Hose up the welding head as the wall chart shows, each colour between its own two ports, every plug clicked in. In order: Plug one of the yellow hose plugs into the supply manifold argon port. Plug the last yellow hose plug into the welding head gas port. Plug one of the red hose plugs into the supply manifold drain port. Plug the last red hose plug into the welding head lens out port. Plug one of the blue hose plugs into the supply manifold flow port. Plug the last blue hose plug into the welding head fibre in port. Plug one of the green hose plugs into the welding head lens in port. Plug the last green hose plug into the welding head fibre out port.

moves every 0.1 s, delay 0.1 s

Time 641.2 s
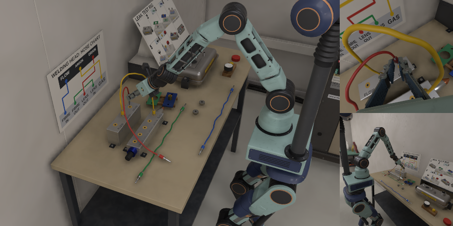C539 R457761603441570541563507577014e555646564

R500508499
R500510499
R500513500
R501517499
R499517500
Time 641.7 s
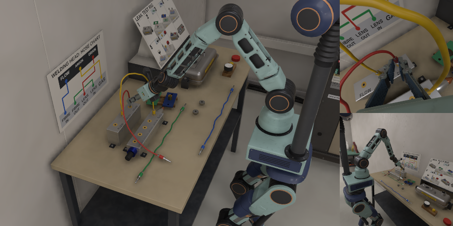C539 R457767603441569542563508577014e552649567

R500519499e490510505
R500519498499499499500
R500519499
hold
hold
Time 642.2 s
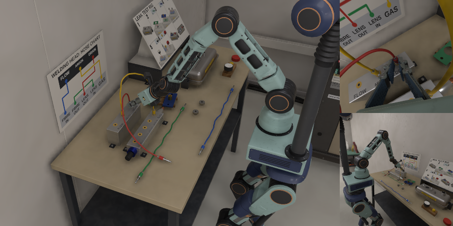C539 R457771603440568542563507578014e550652569

hold
hold
R500503499
R500499499
R500498499
hold
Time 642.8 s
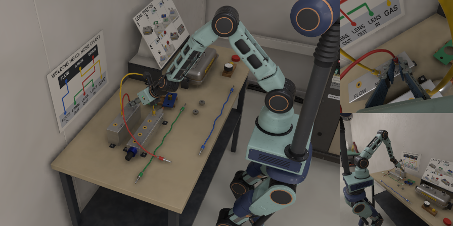C539 R457771603441569541563507578014e550651569

hold
R500499499500500500518
hold
R500499499
hold
hold
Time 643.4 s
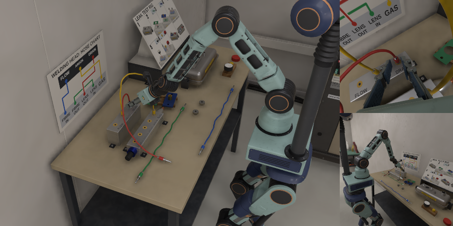C539 R457771603441569541563507578032e550651568

hold
R506494496
R517482488
R524476483499500498500
R524481482498499494500e523479473
